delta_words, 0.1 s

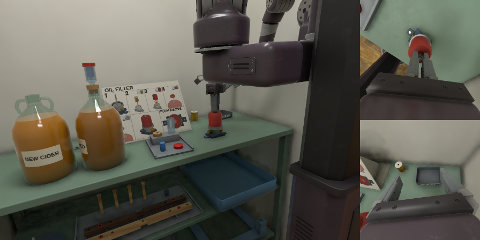R 286 149 1160, -54 58 62, 75 0 66, 94. L 158 220 930, 0 100 -1, 57 0 82, 12. Base. Camera 361, -2 28 96, 100 6 0

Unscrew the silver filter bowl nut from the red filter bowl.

L away 1 ccw 31 close 4 B500500500
